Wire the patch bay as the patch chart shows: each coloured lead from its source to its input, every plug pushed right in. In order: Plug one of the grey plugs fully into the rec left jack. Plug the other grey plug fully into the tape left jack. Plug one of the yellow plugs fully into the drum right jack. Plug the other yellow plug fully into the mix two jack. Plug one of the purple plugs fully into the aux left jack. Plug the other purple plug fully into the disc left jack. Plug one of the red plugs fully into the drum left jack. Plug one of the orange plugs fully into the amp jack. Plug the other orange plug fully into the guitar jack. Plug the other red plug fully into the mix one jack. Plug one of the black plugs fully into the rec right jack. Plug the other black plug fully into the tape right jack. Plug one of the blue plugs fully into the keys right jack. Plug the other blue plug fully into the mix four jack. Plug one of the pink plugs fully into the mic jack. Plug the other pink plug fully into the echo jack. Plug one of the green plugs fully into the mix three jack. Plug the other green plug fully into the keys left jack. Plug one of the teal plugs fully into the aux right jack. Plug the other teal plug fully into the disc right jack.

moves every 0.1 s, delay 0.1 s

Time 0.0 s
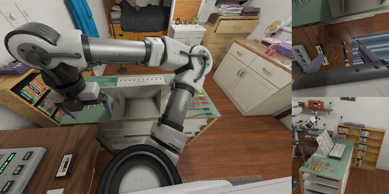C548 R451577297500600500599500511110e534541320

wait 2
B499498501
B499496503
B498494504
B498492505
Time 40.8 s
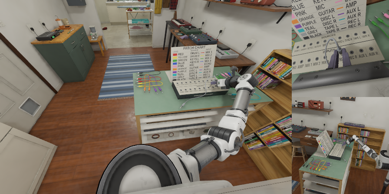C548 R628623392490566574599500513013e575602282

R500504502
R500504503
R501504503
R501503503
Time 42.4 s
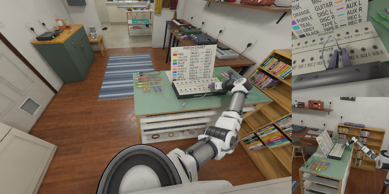C548 R628630394491566575599500513013e574605284

R500512501
R500514501
R500516501
R500516501
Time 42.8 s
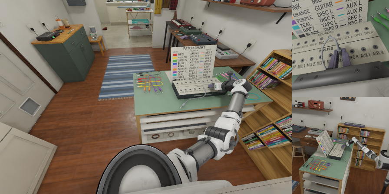C548 R628631394490565575599500513013e574605284

R500511500
hold
hold
hold
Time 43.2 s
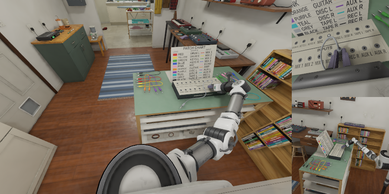C548 R628633394490565575599500513013e573606284

R500503500499500500500
R500501500500500500510
R500500500500500500508
hold
hold
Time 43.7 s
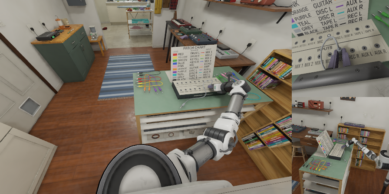C548 R628633394490565575599500513015e573607283

hold
hold
hold
R500497497
R500492493500500500509
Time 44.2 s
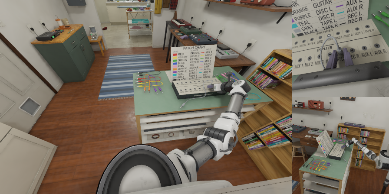C548 R628633394490565575599500513021e573606283

R501483486499501500500
R502474481498501500500e509495481
R502463478495503499500e512487481
R500454476493505499500e513481484
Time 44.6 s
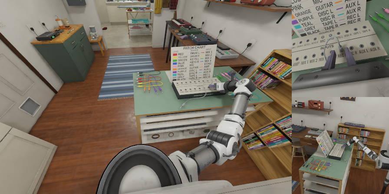C548 R628626388491567574599500512030e575606278

R497450474490506500500e512474486
R496451471487508500500
R493457464486509500500
R491465457486508500500
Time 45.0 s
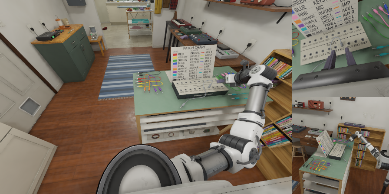C548 R627604376500578563600500501030e581594270

R491476452487508501500
R492484453488507501500e507488475
R493492463491505501500
R495496475494503501500
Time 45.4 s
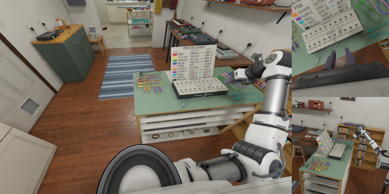C548 R623594357506587548599500489030e584589259

R497500488497502501500
hold
R500500500
hold
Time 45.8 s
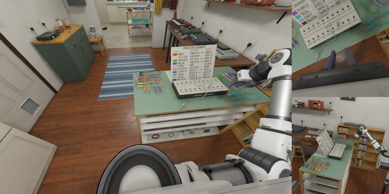C548 R622594352506589545599500487030e584590258

B502500500
B509497500
B523493500
B538489500
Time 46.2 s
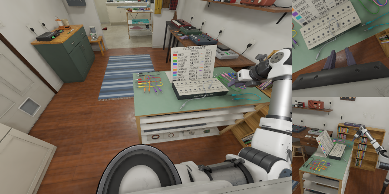C548 R622593352506589545599500487030e584590257

B549487500
B551486501
B546488501
B534491500
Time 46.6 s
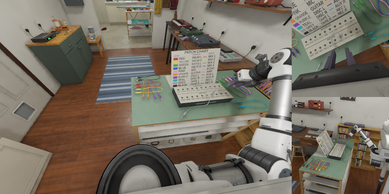C548 R622594352506589545599500487030e584589255

B518495500
hold
hold
hold
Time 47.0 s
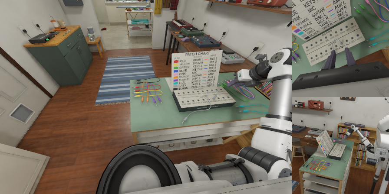C548 R622593352506589545599500487030e584589258

hold
hold
hold
R503498505496502501500
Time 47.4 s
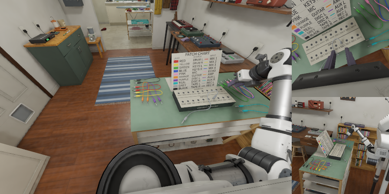C548 R622593352506589545599500487030e584589258

R504497511491504501500
R496495515484507502500
R484495512478509504500
R466497502474511506500
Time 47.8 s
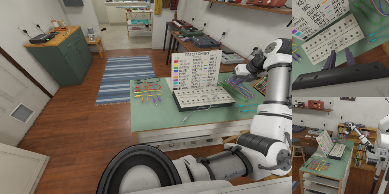C548 R620592357505597525598501478030e582578272

R453503491474513507500e493460514
R447513482475514507500e498460500
R448523475475515508500e498471497
R449535476478515510500e499483497
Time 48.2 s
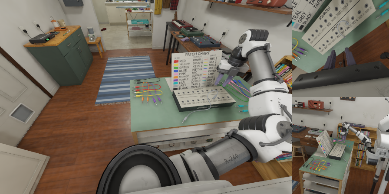C548 R602595353497600492592499462030e581567275

R454544477481515511500e499485493
R459549476484515511500e500488492
R463552477487515510500e501492493
R467554479490514508500e504505491
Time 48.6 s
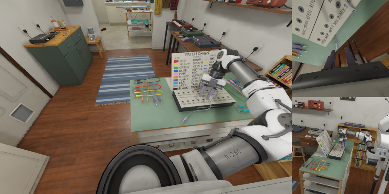C548 R583613343480593469582499443030e580560273

R472552481493512507500e506517489
R479541486496509505500e506520490
R487527492498506503500
R494513496
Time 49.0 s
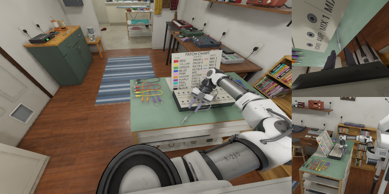C548 R573632337467588465572500431030e582564270

hold
hold
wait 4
R500500499
hold
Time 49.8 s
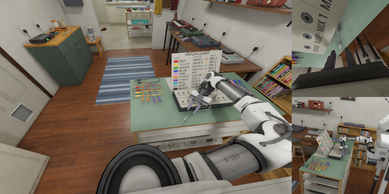C548 R572634336466587465571500430030e583566269

hold
hold
R498504498
R496509496
R492515492
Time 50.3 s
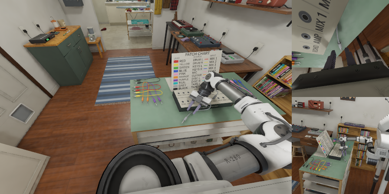C548 R571635335466587465572500430030e583567268

R490518490
R492513492
hold
hold
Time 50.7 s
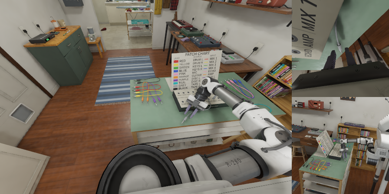C548 R568641332466587465572500430030e584570265

hold
R500501500
R499503499
R498505498500499500500
R498505498
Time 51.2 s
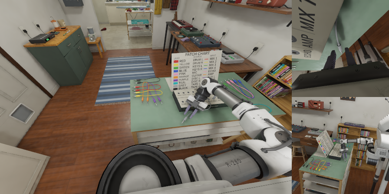C548 R568642332466587465572500430030e584570265

R498505498
R498505498
R498505498
R498505498
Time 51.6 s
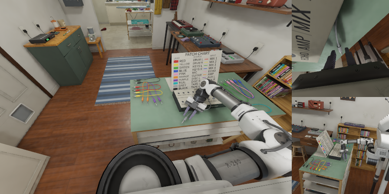C548 R567644331466587465572500431030e584571264

R498506498
R498506498
R498506498e500499500
R499505498
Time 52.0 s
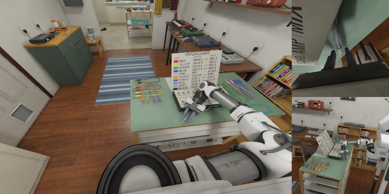C548 R566646330466587465572500431030e584572264

R499505499
R499505499
R499504499
R500503499
